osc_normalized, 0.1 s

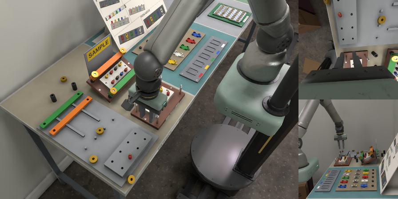R 275 440 99, 1 0 -100, 100 -1 1, 26. Base. Camera 18 841 755, 34 -54 -77, -84 -55 2

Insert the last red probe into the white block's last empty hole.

[-0.027, 0.182, -0.005, 0.000, 0.000, 0.000, 0.53, 0.000, 0.000, 0.000]
